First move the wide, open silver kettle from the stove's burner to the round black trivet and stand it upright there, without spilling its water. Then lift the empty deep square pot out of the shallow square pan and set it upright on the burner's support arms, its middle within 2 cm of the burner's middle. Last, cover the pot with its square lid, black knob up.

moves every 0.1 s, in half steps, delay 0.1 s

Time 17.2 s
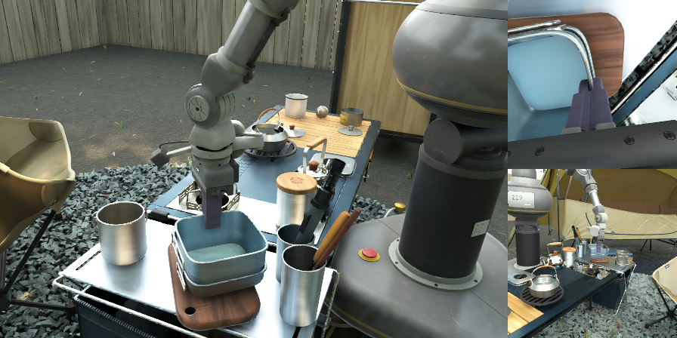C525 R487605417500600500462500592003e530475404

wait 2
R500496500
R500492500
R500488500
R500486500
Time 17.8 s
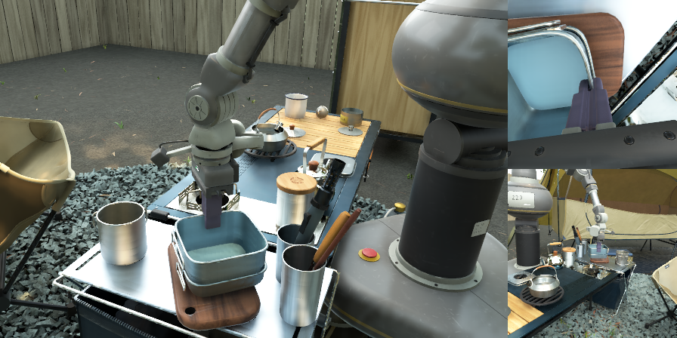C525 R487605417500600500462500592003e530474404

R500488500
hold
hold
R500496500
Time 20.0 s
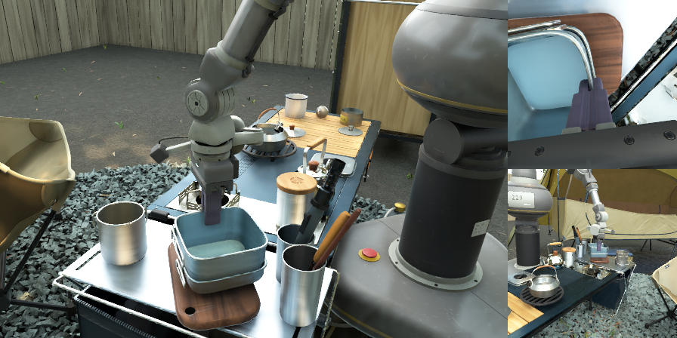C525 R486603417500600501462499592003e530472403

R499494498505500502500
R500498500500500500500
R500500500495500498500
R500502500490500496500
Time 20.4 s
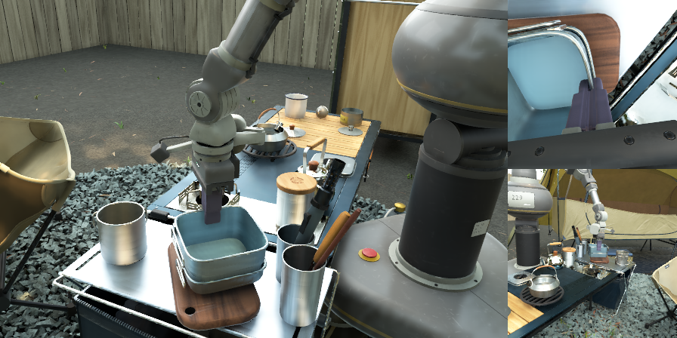C525 R486602417499600503462497592003e530472402

R500504500487500495500
R500504500488500496500
hold
R500498500498500501500
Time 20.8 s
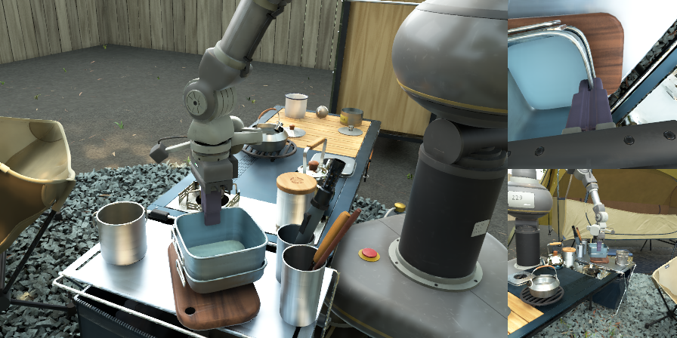C525 R486603417501600497462503592003e528472406

R500494500505500502500
R500492500508500503500
R501492497510500504500
R499492498508500503500
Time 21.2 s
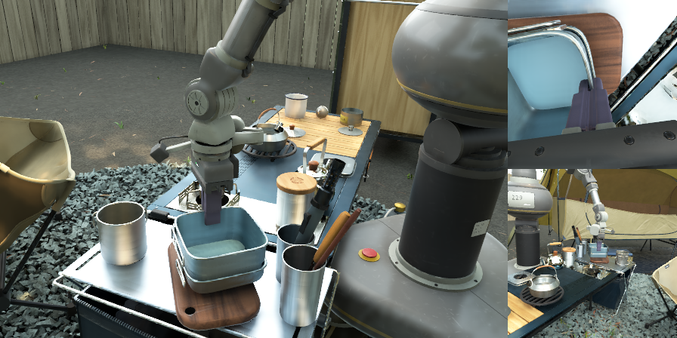C525 R486603417500600500462500592003e529472404

R501494497505500502500
R500498500500500500500
R500500500495500498500
R501504502490500496500
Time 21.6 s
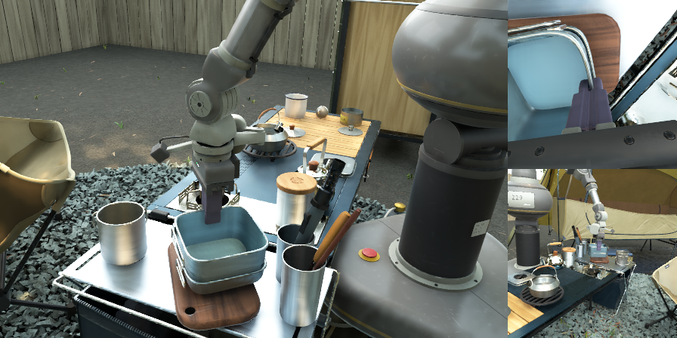C525 R486602417499600503462497592003e530472402

R500504500487500495500
R500504500488500496500e488502522
hold
R500498500498500501500
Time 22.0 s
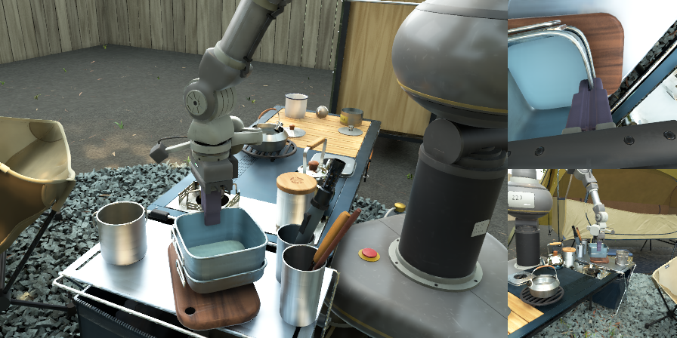C525 R486603417501600497462504592003e528473405

R500494500505500502500
R500492500508500503500
R500490500510500504500
R499492498508500503500
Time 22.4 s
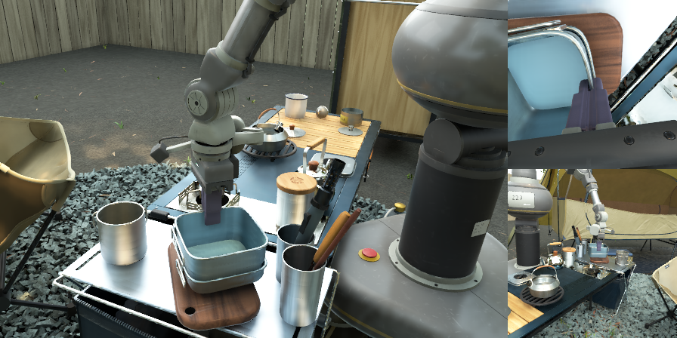C525 R486603417500600500462500592003e529473404

hold
R500498500500500500500
R500500500495500498500
R500502500490500496500
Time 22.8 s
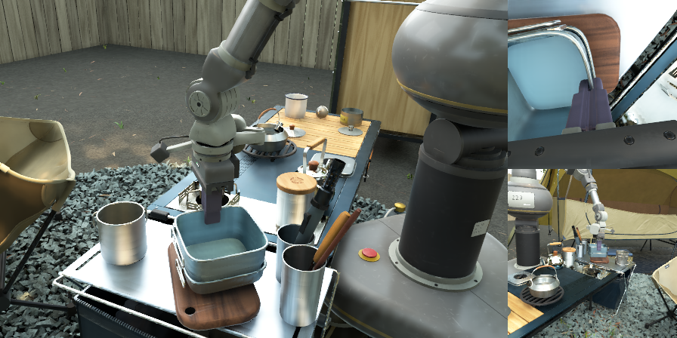C525 R486602417499600503462497592003e531473401

R500504500487500495500
R500504500488500496500
hold
R500498500498500501500
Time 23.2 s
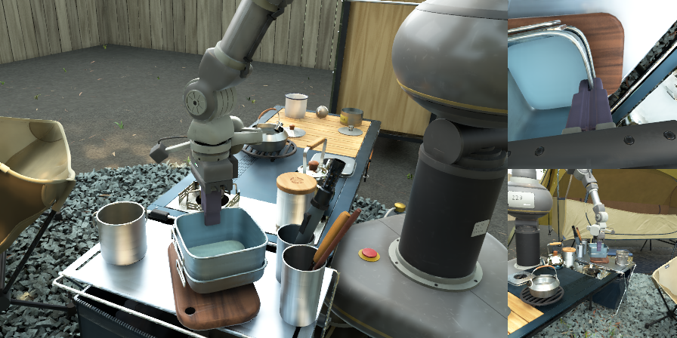C525 R486603417501600497462504592003e528473405

R500494500505500502500
hold
R500494500505500502500
hold
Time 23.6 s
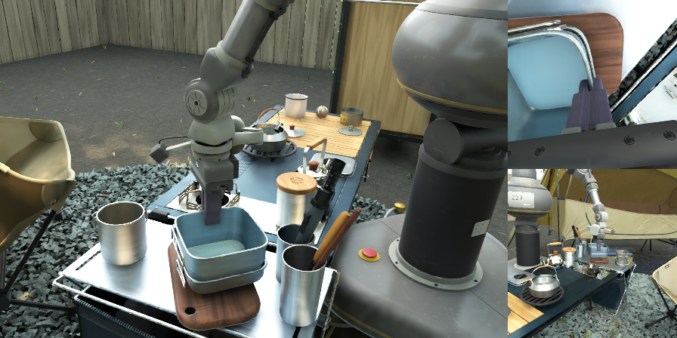C525 R486603417500600500462500592003e529472404

hold
hold
R501496497503500501500
R501494497505500502500
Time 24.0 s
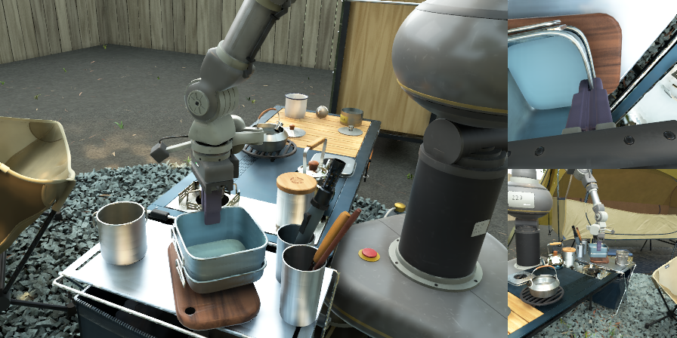C525 R486603417500600500462500592003e530472403

R501494497505500502500
hold
R501498502497500499500
R501502502492500497500
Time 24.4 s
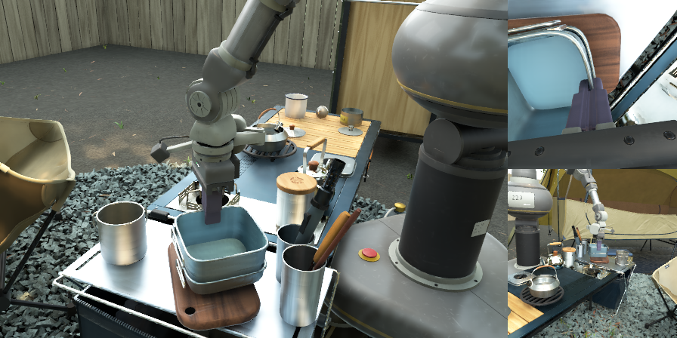C525 R487602417499600503462497592003e531472401

R499504503488500496500
R498504501487500495500
hold
hold
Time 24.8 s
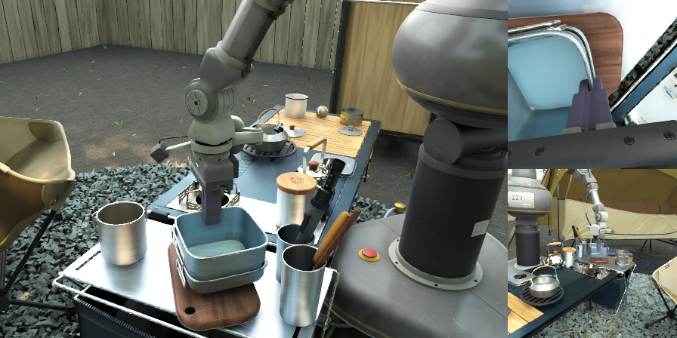C525 R486603417501600497462503592003e528473405

R502496499501500502500
R502494499506500504500
R501492497509500505500
R499492498510500504500
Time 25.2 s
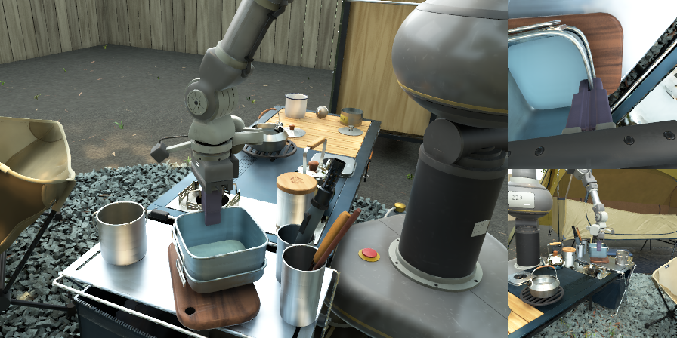C525 R487603417500600500462500592003e529472403

hold
hold
R500498500497500499500
R500502500492500497500
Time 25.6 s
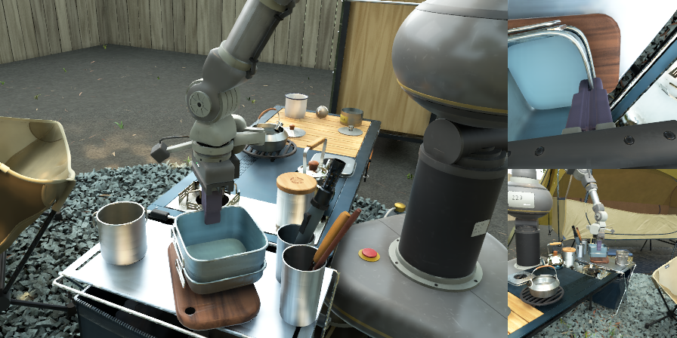C525 R486602417498600503462496592003e531472401

R500504500488500496500
R501504502487500495500
R500502500
hold
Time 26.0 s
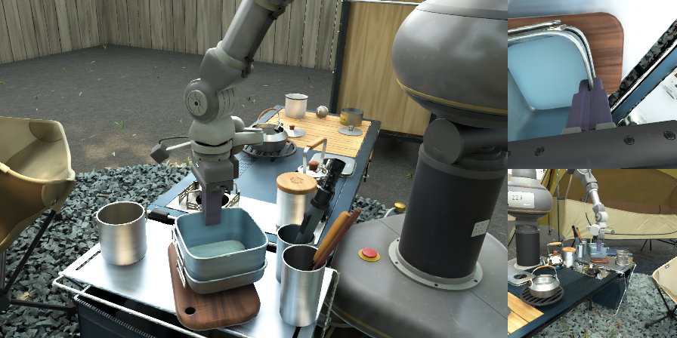C525 R486603417501600498462502592003e529472404

R500496500501500502500
R500494500506500504500
R501490497510500504500
R501490497510500504500
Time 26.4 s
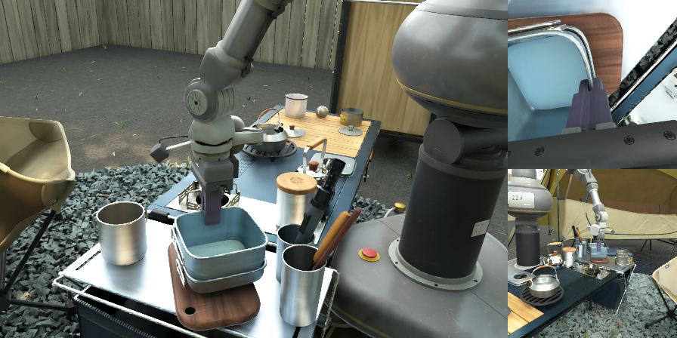C525 R486603417500600500462500592003e529472403

hold
R500496500
R500500500497500497500
R500502500492500497500
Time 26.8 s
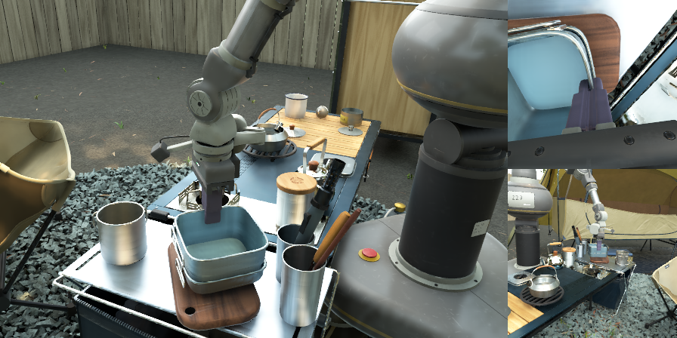C525 R486602417499600503462497592003e531472401

R501504502490500496500
R498504501488500496500
hold
hold
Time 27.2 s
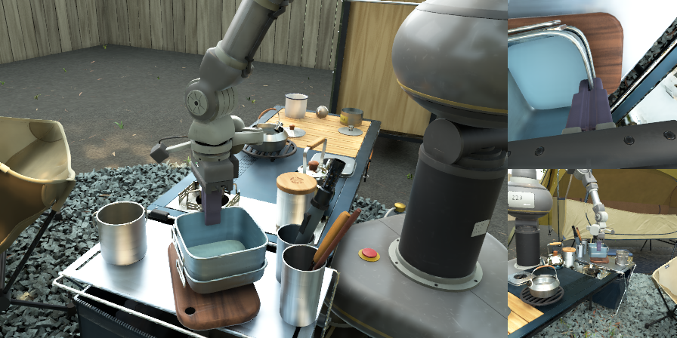C525 R486603417501600498462503592003e528472405

R502496499500500500500
R502494499505500502500
R502492499508500503500
R499492498510500504500
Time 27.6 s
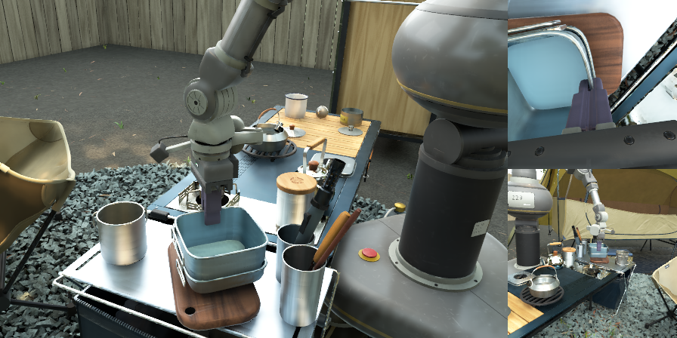C525 R487603417500600500462500592003e529472404

R500492500
hold
R500500500497500499500
R500502500492500497500
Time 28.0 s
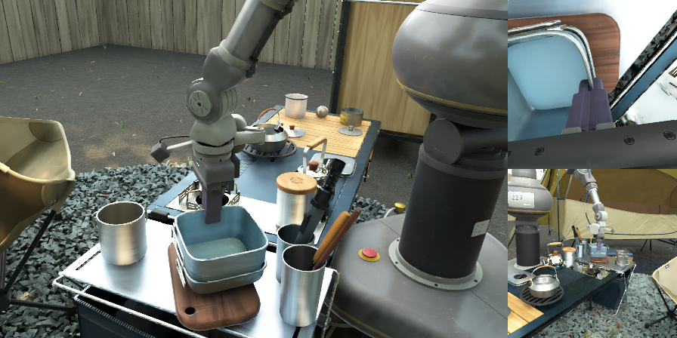C525 R486602417499600503462497592003e531472401

R500506500488500496500
R498504501488500496500
R498502501490500497500
hold
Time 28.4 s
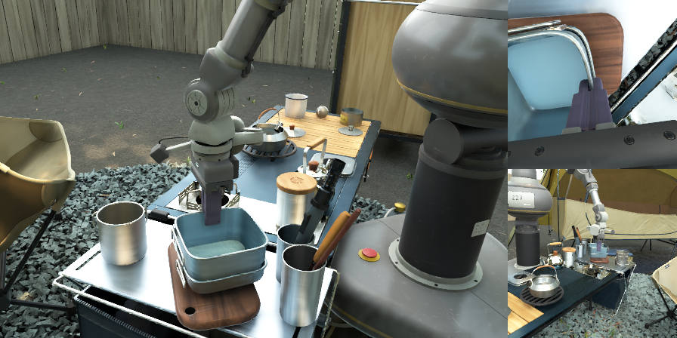C525 R486603417501600498462502592003e529472405

R502496499500500500500
R502494499505500502500
hold
hold
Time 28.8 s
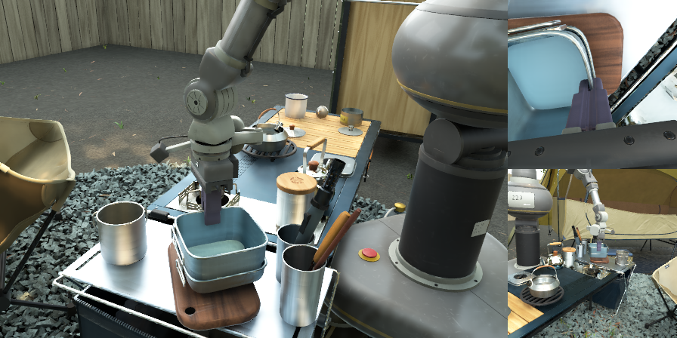C525 R487603417500600499462501592003e529472404

R500496500
R500496500500500500500
hold
hold
hold
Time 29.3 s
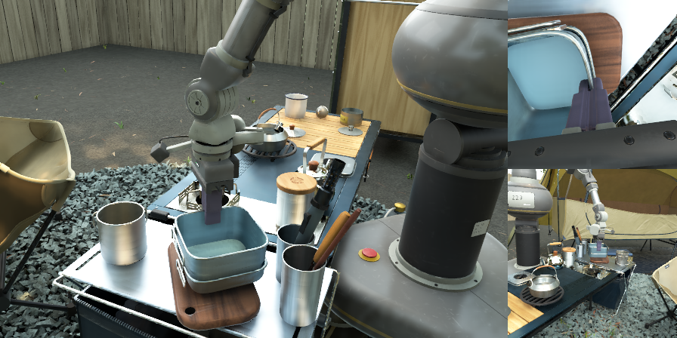C525 R487603417500600500462500592003e529472404

R499496498503500501500
R499494498505500502500
R499494498505500502500
hold
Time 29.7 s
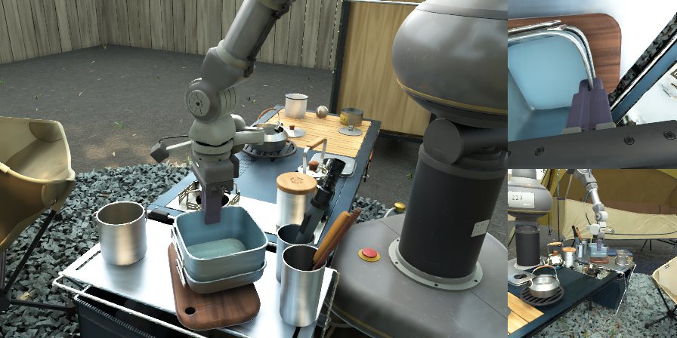C525 R486602417499600503462497592003e530472402

R500500500497500499500
R500502500492500497500
R501504502488500496500
R500504500488500496500
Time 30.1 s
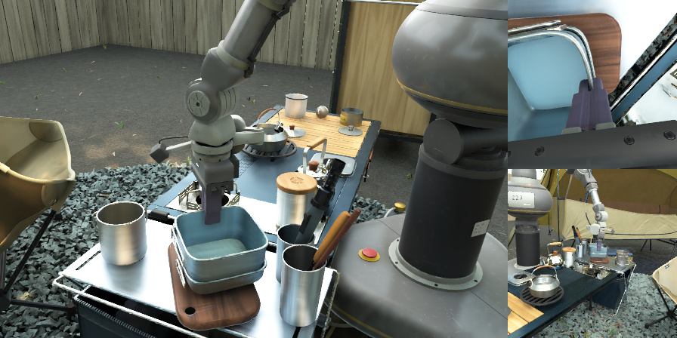C525 R486603417500600500462500592003e529472404

R500502500490500497500
hold
R500496500503500501500
R500494500508500503500
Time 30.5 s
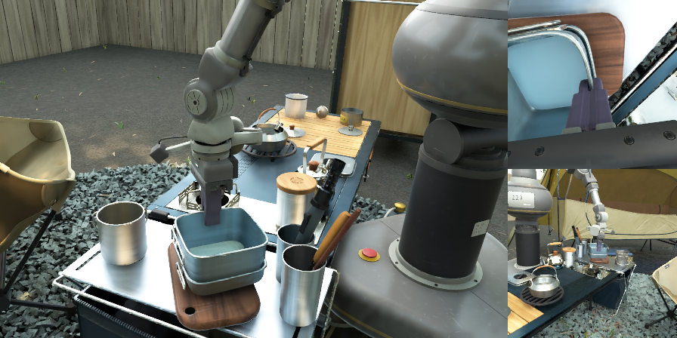C525 R486603417501600496462504592003e528472406

R500492500510500504500
R502492499510500504500
hold
hold
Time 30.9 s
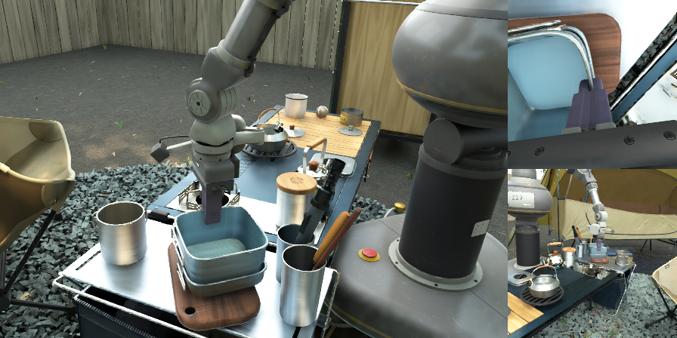C525 R486602417499600502462498592003e530472403

R500500500497500499500
R500502500492500497500
R500502500
hold
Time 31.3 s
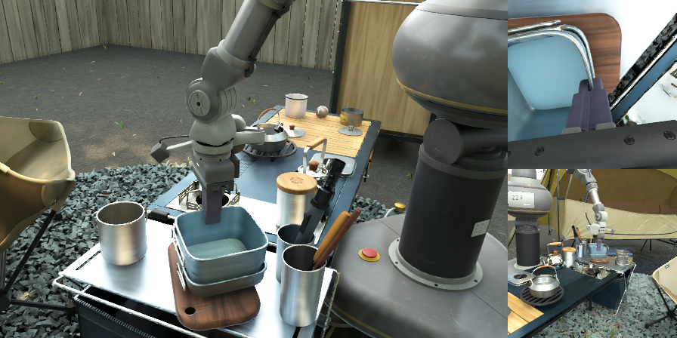C525 R487602417500600501462499592003e530472403

hold
hold
R500488500
R500472500e502478488
R500444500e501450482
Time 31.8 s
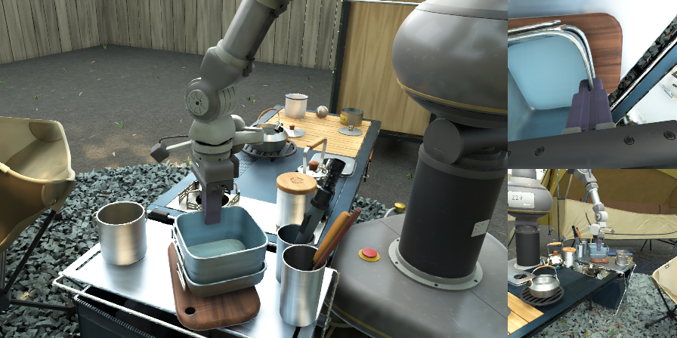C525 R486602417500600500462500592003e529470403

R500420504e498426484
R496408528
R493416557
R487440590
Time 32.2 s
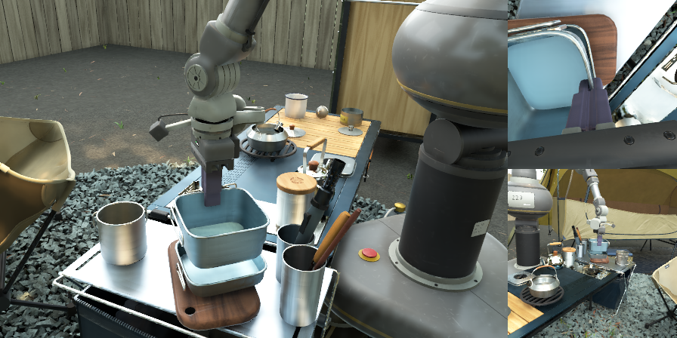C525 R486591418499600500462500592003e528461402

R483468613
R480490627
R481504633
R481510633e466524587
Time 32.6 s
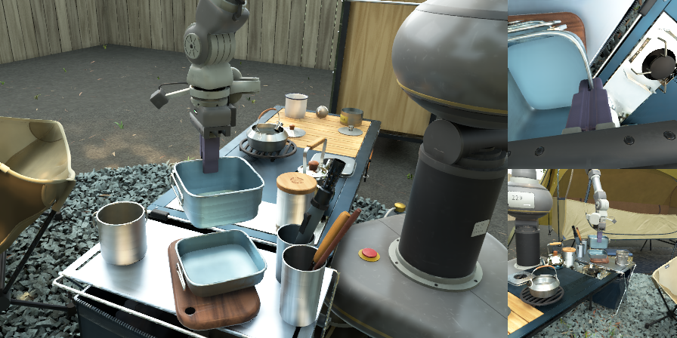C525 R484584435500600500462500592003e523454412

R480514631e473528587
R480518631
R478518632
R482522630
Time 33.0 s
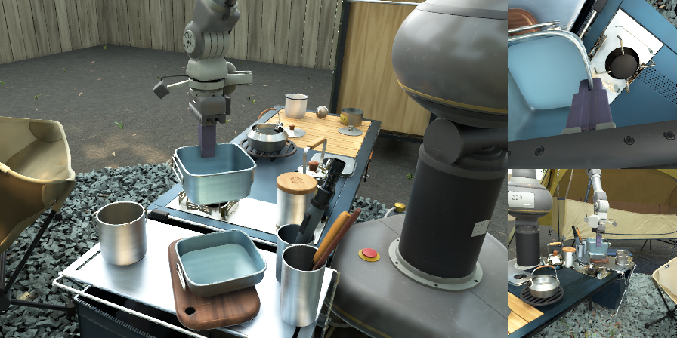C525 R480586457500600500462500592003e517458427

R481524629
R483530613
R486538592
R491540558
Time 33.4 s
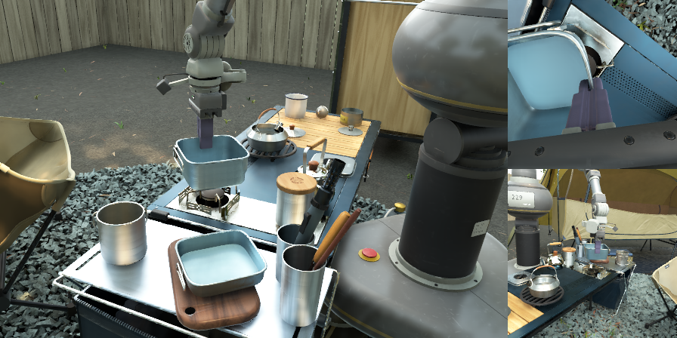C525 R477591479500600500461500592003e515466443

R497536529
R499524509
hold
hold
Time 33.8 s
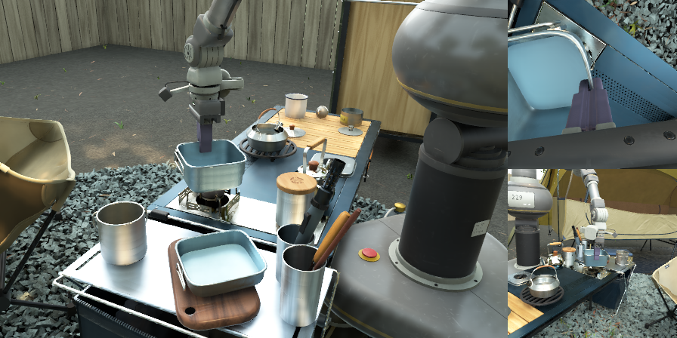C525 R476597486500600500462500592003e517474450

hold
hold
R500508500
R500516500
R500520500
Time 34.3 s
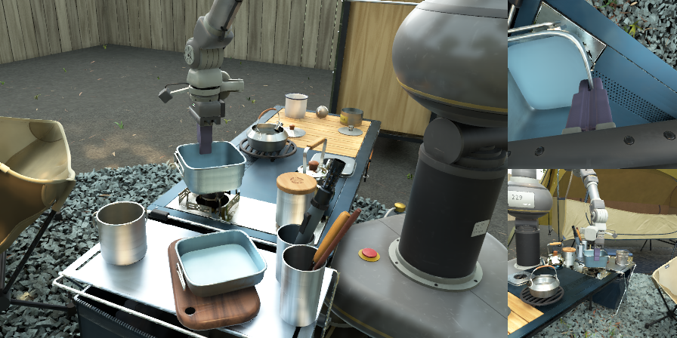C525 R476598486500600500462500592003e517475451

R500516500
R502510499
hold
R499500498
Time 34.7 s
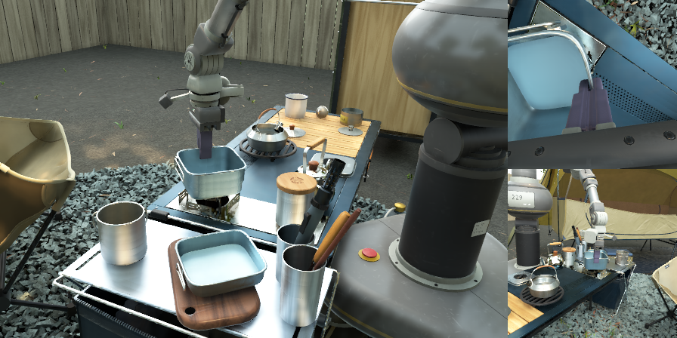C525 R476601486500600500462500592003e518478451

hold
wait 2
R500502500
R500504500
hold
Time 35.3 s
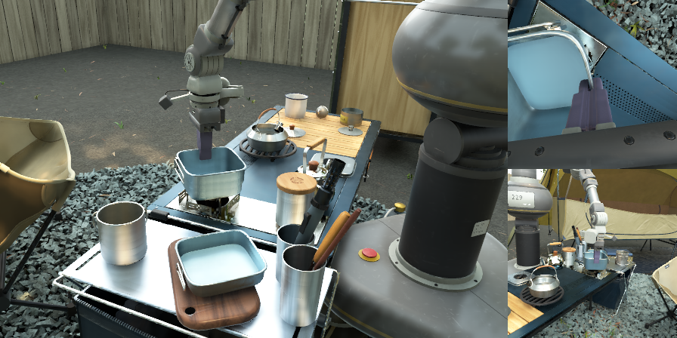C525 R476601486500600500462500592003e518478451

hold
hold
R500500500500500500525
hold
hold
